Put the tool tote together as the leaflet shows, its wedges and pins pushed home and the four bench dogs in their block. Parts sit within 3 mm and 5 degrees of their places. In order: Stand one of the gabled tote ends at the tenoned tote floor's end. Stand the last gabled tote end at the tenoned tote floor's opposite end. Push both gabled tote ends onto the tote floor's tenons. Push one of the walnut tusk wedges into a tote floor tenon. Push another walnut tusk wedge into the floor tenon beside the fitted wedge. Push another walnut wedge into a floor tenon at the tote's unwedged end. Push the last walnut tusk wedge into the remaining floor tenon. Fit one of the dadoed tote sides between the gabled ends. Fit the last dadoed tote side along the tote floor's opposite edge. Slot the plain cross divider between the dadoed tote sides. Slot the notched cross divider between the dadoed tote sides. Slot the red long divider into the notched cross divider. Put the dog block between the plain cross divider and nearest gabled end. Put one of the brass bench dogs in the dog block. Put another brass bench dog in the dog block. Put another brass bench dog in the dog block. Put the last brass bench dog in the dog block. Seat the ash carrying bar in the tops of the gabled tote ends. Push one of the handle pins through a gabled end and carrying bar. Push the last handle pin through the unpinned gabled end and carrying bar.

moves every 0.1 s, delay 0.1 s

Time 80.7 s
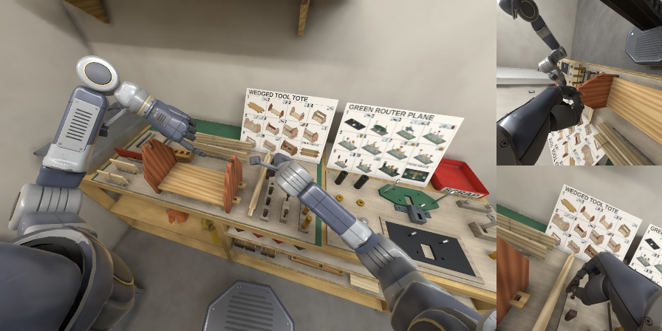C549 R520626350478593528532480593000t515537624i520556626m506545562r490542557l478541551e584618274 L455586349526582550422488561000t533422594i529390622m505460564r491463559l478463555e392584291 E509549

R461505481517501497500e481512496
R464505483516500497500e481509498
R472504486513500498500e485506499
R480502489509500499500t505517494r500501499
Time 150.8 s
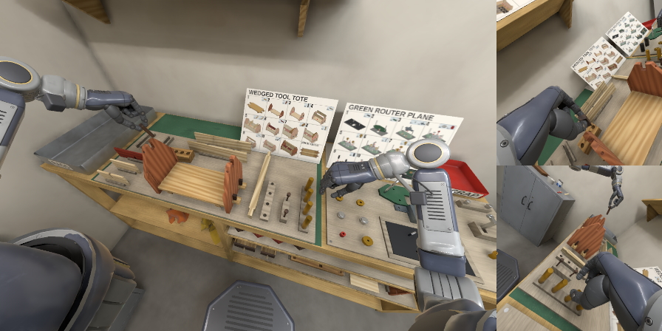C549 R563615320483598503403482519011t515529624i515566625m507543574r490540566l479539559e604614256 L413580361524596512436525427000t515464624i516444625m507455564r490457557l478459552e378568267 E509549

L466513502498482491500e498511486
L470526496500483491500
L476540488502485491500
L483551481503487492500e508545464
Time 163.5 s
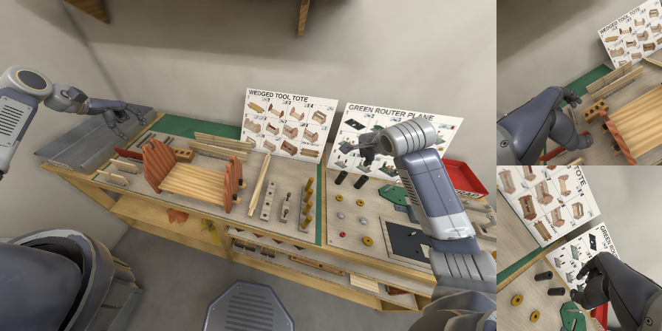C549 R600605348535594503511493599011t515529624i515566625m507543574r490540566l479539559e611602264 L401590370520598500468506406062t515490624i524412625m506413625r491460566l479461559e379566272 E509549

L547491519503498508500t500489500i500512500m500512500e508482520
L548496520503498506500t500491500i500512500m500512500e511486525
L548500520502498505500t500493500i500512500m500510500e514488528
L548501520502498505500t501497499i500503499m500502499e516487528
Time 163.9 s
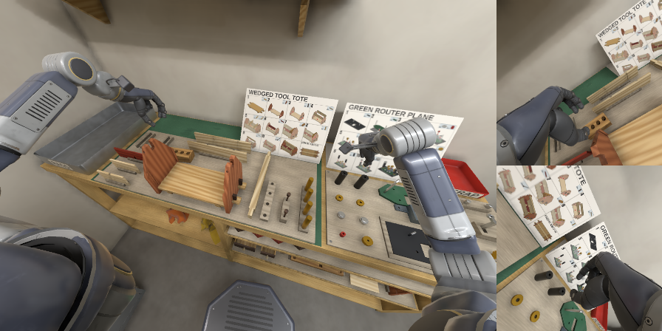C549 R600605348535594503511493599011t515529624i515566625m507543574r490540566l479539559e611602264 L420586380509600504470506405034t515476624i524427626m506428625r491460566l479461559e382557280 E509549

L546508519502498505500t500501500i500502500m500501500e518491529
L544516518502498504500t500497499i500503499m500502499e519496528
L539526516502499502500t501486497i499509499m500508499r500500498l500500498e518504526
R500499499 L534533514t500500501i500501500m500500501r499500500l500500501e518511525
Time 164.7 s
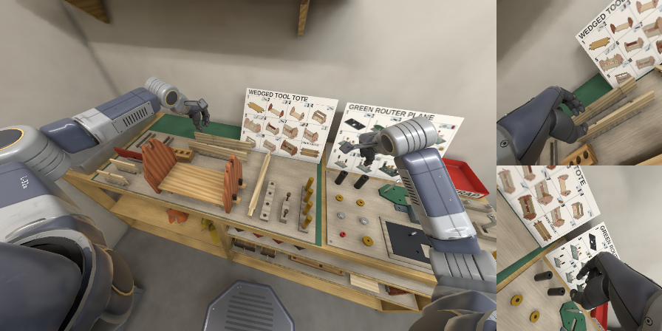C549 R600605348535594503511493599011t515529624i515566625m507543574r490540566l479539559e611601264 L454608395502600507472507404022t515471624i524434625m506433625r490460566l479461559e397557302 E509549

L519542508t500502500
L509543504e512521509
L503536500
L500526499501500500500
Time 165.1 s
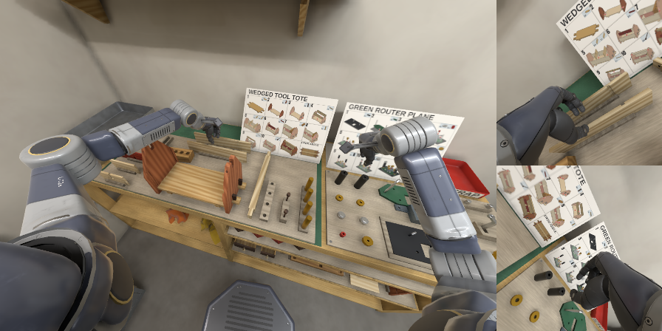C549 R599605348535594503511493599011t515529624i515566625m507543574r490540566l479539559e610601264 L461627398502600506472507404025t515473625i524434626m506433625r490460566l479461560e403567308 E509549

L499515498
hold
hold
hold
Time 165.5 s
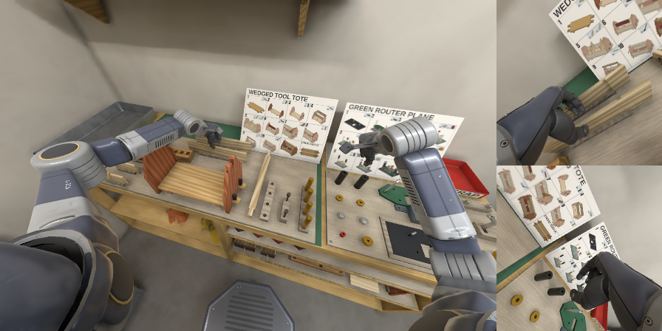C549 R599605348535594503511493599011t515529624i515566625m507543574r490540566l479539559e610601264 L461633398502600507472507404025t515473624i524434626m506433625r490460566l479461560e404571308 E509549

hold
hold
L499499499
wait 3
L500508499
L500516499
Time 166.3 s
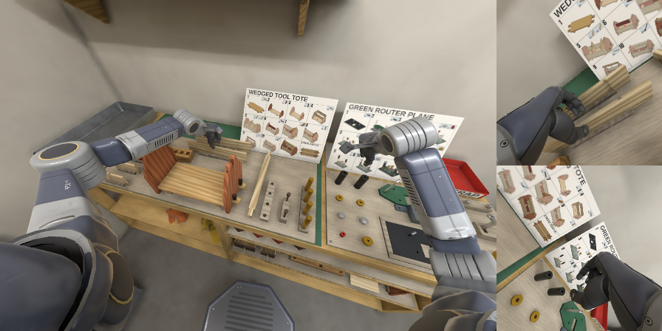C549 R599605348535594503511493599011t515529624i515566625m507543574r490540566l479539559e610601264 L460633399502600507472508404025t515473624i524434626m506433625r490460566l479461560e404571308 E509549

L500518499
L500516499e505506503
L500509498
hold
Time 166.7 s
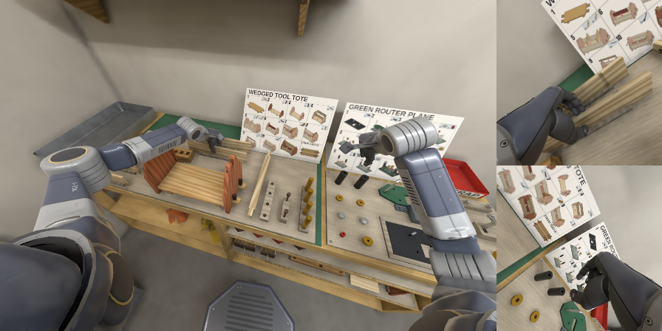C549 R599605348535594503511493599011t515529624i515566625m507543574r490540566l479539559e611601264 L460640399502600507472507404025t515473624i524434626m506433625r490460566l479461560e405575308 E509549

hold
Lt500495500i500505500m500504500
Lt500494500i500506500m500505500
Li500506500m500505500
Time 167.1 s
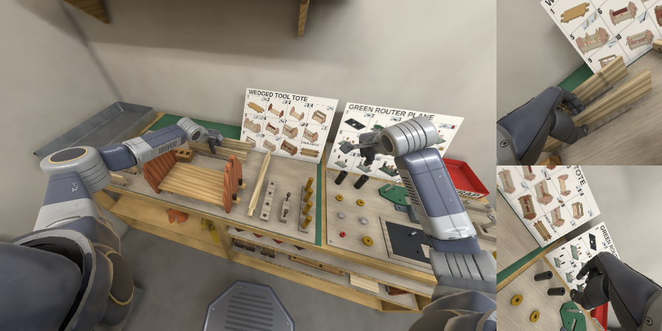C549 R599605348535594503511493599011t515529624i515566625m507543574r490540566l479539559e611601264 L460640398502600507472508404021t515471625i524436626m506435625r490460566l479461560e405575308 E509549

Lt500495500i500506500m500505500
Lt500495500i500506500m500505500
Lt500495500i500506500m500505500
Lt500497500i500503500m500505500
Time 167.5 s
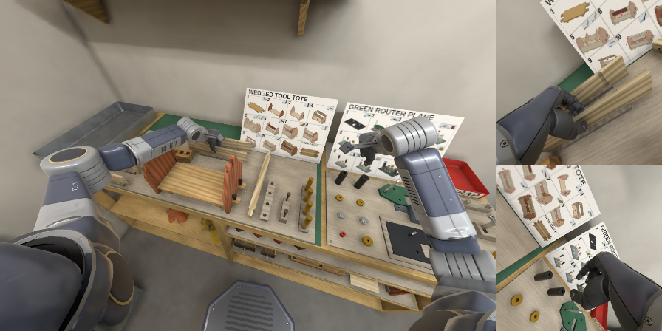C549 R599605348535594503511493599011t515529624i515566625m507543574r490540566l479539559e610601264 L460640398502600507472507404008t515466625i524443626m506441625r490460566l479461560e405575308 E509549

Lt500500499i499501499m500505500
Lt501494498i499505498m500501499
Lt501487496i498507498m500503498r500500498l500500498
Lt502480494i498509497m500505496r500500497
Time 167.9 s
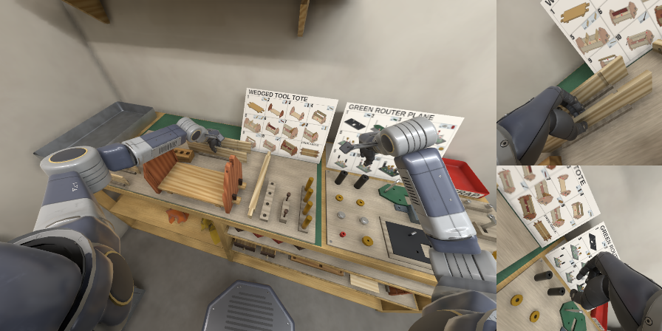C549 R599605348535594503511493599011t515529624i515566625m507543574r490540566l479539559e610601264 L460640398502600507472507404007t515466625i524444626m506444626r490460566l479461560e405575308 E509549

Lt502480493i498510496m499507496l501500497
Li498511496m499508496r500500497
Lr500500497l501499498
Ll500500498
Lt502482494r500500497l500500498
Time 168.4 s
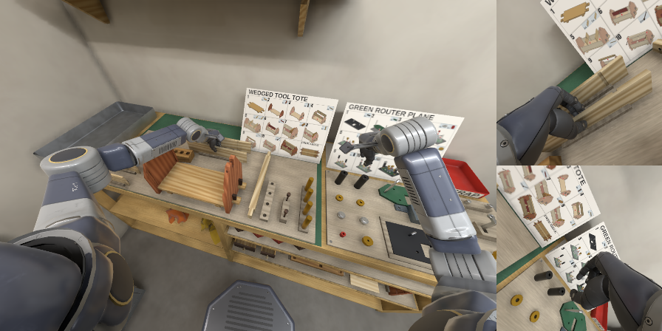C549 R599605348535594503511493599011t515529624i515566625m507543574r490540566l479539559e611601264 L460640398502600507473507404005t515464624i525444626m506444625r490460561l479460556e405575308 E509549

hold
L500497499r500500497l500499498
L500487499
L500475499
L500461499r499499498l500499498
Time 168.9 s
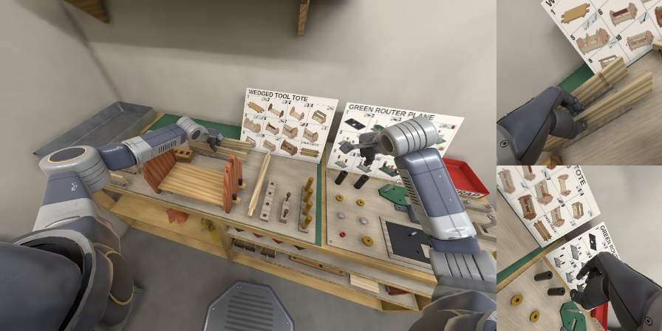C549 R599605348535594503511493599011t515529624i515566625m507543574r490540566l479539559e611601264 L461638398502600507473507404005t515464625i525444626m506444625r491460558l479459553e405574308 E509549

L500451498e498475502
L500447499e499471502
Re500499501 L500447499r500498499e501474501
L500447498e502477502
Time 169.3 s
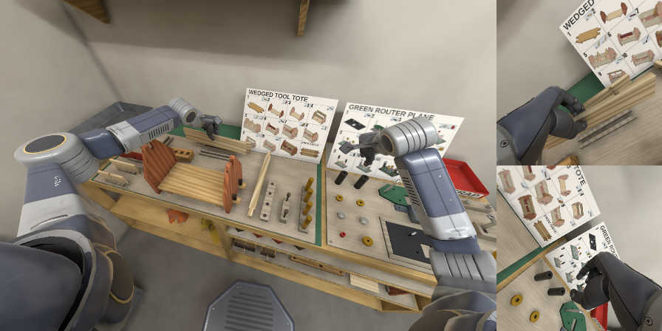C549 R600605348535594503511493599011t515529624i515566625m507543574r490540566l479539559e611601264 L460619399502600507473508404005t515464625i525445626m506444625r490459556l478458551e403564308 E509549

L500447498e503475501
L500448497e504474500
L499449493
L496455482
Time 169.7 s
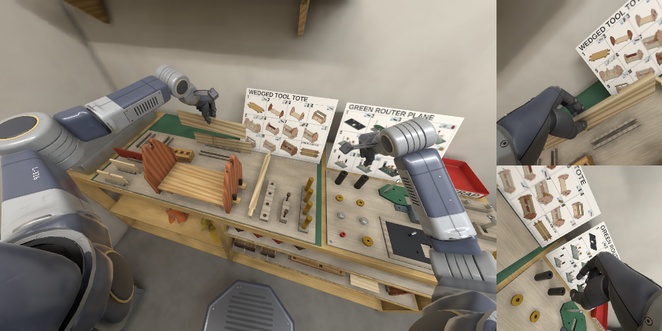C549 R600605348535594503511493599011t515529624i515566625m507543574r490540566l479539559e611601264 L460596398502600507472508404005t515464625i525445626m506444625r490457556l478458551e403553307 E509549

L492466470e486495487
L488480460e479512483
L485491453e474514476
L484498450e473508470
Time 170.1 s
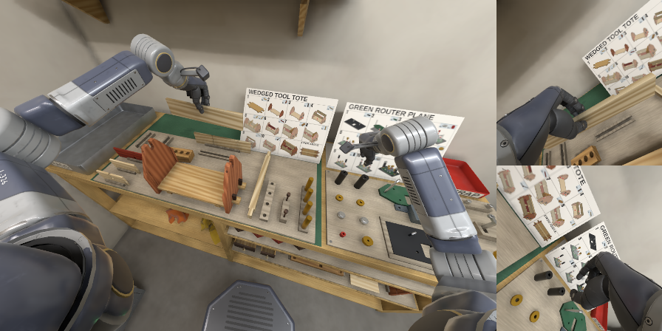C549 R599605348535594503511493599011t515529624i515566625m507543574r490540566l479539559e611601264 L457581386502600508472508404005t515464625i525445626m506444625r490457556l478458551e396550301 E509549

L485500448e475504467
L486501448499500500500e477503465
L486501448e479504463
L485501449e482506462
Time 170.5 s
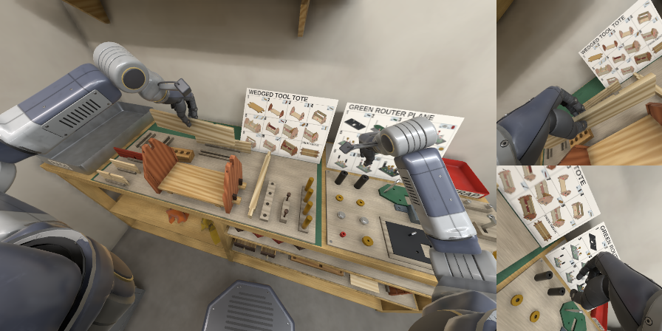C549 R600605348535594503511493599011t515529624i515566625m507543574r490540566l479539559e611601264 L451581365502600508473508404005t515464625i525445626m506444625r490457556l478458551e385553286 E509549

L485501449e483509459
L486502449e486509457
L486505451e489512456
L489516462501500499500e492520459
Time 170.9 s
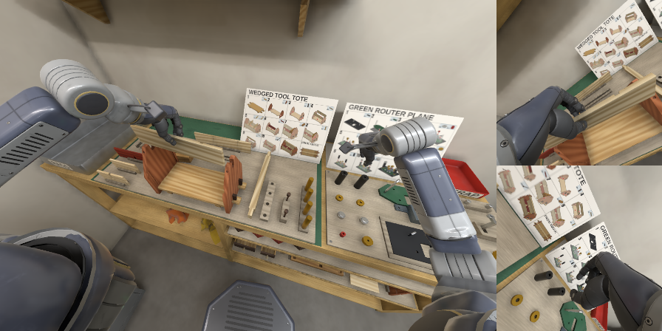C549 R600605348535594503511493599011t515529624i515566625m507543574r490540566l479539559e611601264 L445582343502600508473508404005t515464625i525445626m506444625r490457556l478458551e377556267 E509549

L492528475503499499500
L495538487503499499500
L497542495504499498500
L499535498504500498500
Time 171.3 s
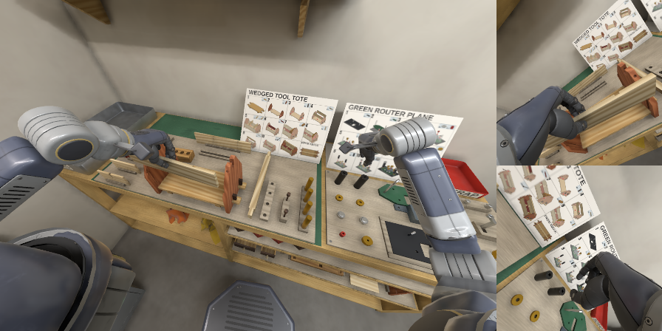C549 R600605349535594503511493599011t515529624i515566625m507543574r490540566l479539559e611601264 L441593332503599511474512404005t515464625i525445626m506444625r490457556l478458551e375568251 E509549

L500524498503500499500e504521487
L500512498e501508493
hold
hold
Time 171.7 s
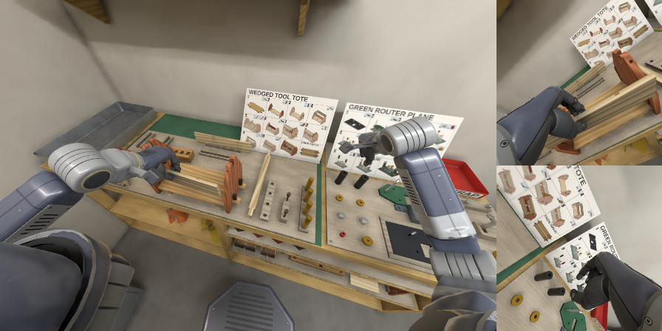C549 R600605349535594503511493599011t515529624i515566625m507543574r490540566l479539559e611601264 L441605331504599515474516405005t514464625i525445626m506444625r490457556l478458551e377578245 E509549

hold
L501500502499497500500
L502501504499495500500
L503501506498495500500
